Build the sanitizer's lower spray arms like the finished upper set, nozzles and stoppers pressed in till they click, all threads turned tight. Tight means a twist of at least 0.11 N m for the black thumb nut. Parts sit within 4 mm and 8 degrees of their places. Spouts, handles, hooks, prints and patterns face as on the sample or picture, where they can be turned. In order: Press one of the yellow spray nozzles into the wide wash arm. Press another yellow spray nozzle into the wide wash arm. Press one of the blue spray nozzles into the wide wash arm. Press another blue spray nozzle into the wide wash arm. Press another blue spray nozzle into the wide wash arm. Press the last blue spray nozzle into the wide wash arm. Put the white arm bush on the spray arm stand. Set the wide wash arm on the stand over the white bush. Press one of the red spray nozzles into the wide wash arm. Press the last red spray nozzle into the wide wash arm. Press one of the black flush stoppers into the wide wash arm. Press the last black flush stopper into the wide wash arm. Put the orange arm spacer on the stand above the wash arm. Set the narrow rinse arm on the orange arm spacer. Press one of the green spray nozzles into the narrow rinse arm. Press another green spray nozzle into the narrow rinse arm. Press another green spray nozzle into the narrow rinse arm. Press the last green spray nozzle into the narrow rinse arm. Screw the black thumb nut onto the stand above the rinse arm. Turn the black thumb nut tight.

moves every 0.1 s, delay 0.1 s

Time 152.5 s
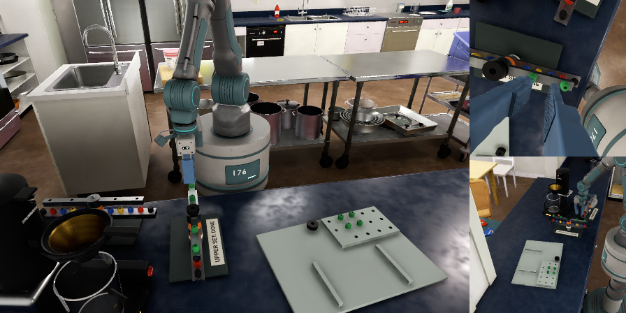C531 R466632443499600500488499599023e484500507

R566510501500497498500
R565515501500497499500
R565518501500497499500
R565520501500497498500
R564520501500497498500
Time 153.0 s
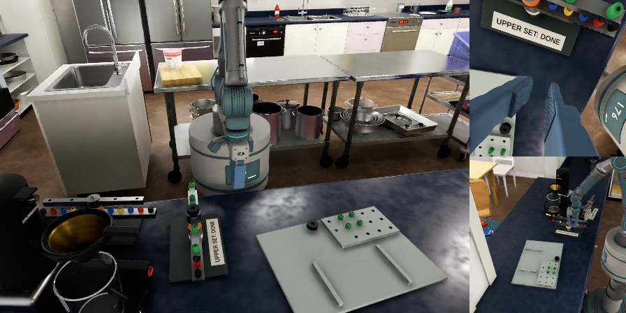C531 R500638443498600501482499598023e496501503

R564519500
R565519500499498499500
R565520501499497499500
R564520501500497498500
R564520500500497498500
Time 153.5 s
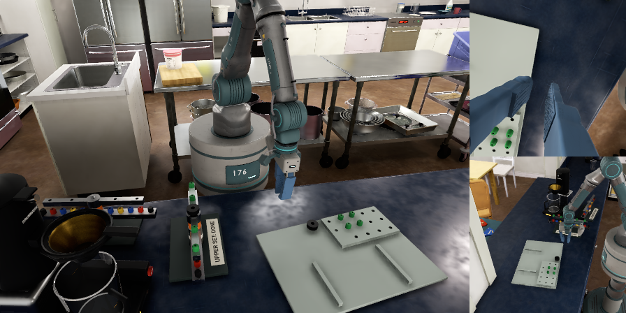C531 R534649443498600500478500597023e513508493

R563520500500497498500
R560519500500497499500
R555517500500498499500
R546515500500498498500
R537513500
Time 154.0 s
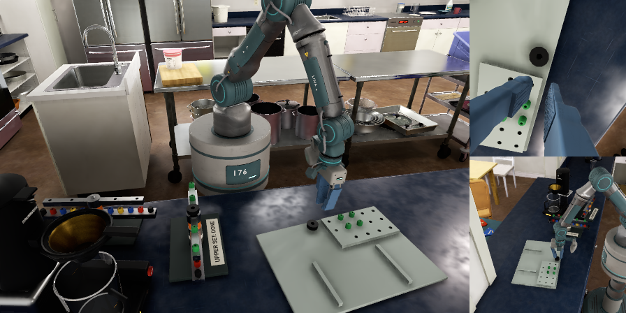C531 R566659443498600500473499596023e533518487

R526511500500499499500
R517509500
R508505500
hold
R499499500
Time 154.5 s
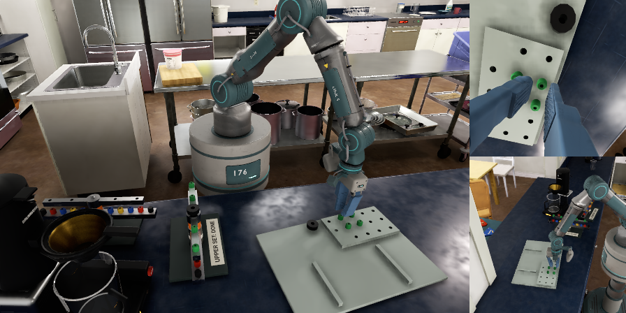C531 R579665443498600501471499596023e542525485

hold
hold
hold
R498499500
R497498500
hold
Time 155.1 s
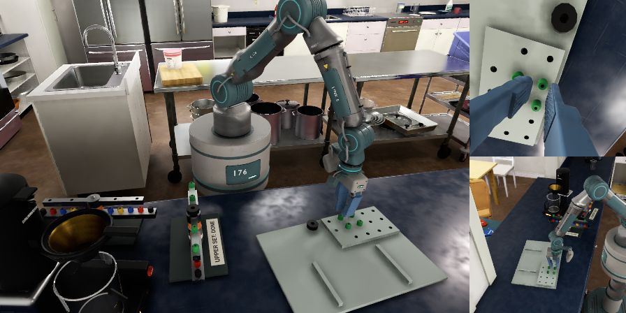C531 R579665443499600500471499596023e542525485

hold
hold
R498505502
R498512502499499499500
R499514502
R499512501
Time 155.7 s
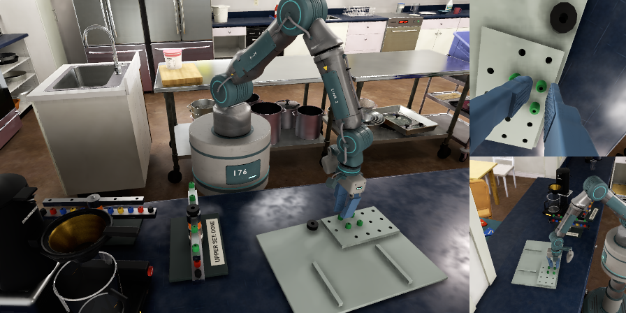C531 R579668443500600500471500596023e542526484

R499507500
R499503499500500500477
hold
hold
hold
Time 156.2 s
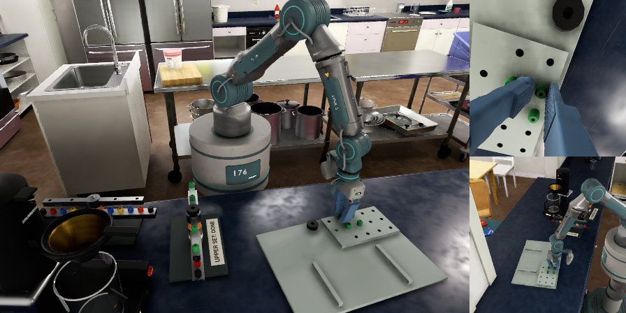C531 R579672443500600500470500595015e544529482

R499497500
R499489500
R495479500
R480473501500501500500
R462472501500502500500
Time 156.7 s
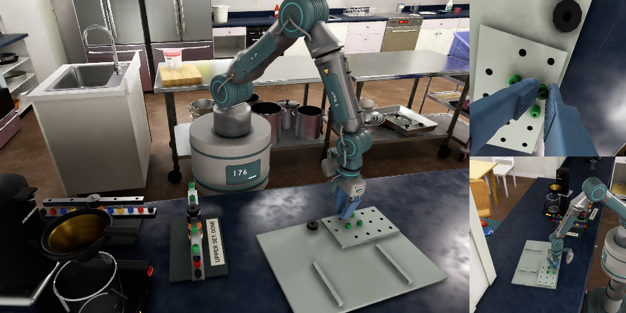C531 R579668442500600500470500595013e542526484

R448474500500502500500
R441476499501502500500
R438478499501503501500
R437479499
R438479500500502501500
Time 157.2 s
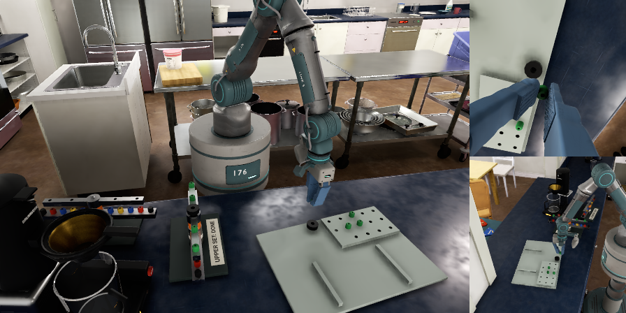C531 R552655442501600500474500597013e523513489

R438478500500503501500
R437478500500503501500
R437479500500502501500
R438479499500502502500
R438478499500503502500
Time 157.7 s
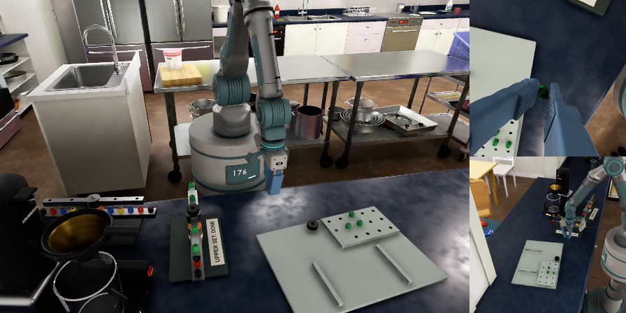C531 R519644442502600500478500598013e504504497

R438478499
R437479500500502501500
R437480500500503501500
R437481499500503502500
R437488499500503502500
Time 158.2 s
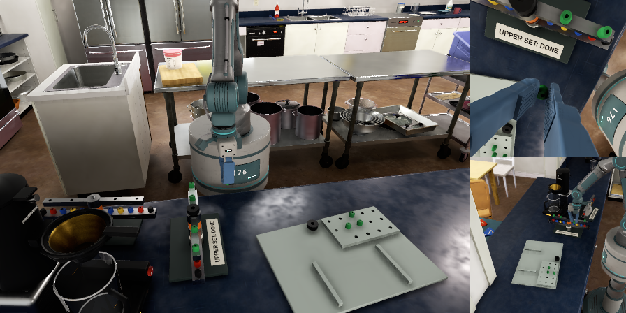C531 R486633442502600500483500598013e490500506

R436494499
R434498499501502501500
R434499499500503501500
R434501499500503502500
R435503500500503502500
